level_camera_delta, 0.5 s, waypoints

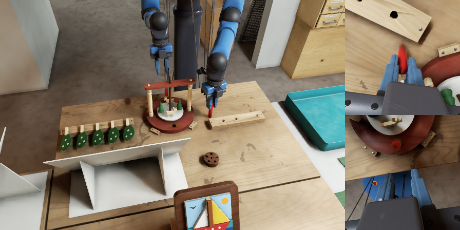R -47 719 1005, 4 98 -21, -98 0 -20, 29. L 171 798 863, 0 100 0, -89 0 -45, 16. Base. Camera 1735, 0 71 71, 100 0 0

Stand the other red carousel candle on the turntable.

L500471502499498500484 B500500500
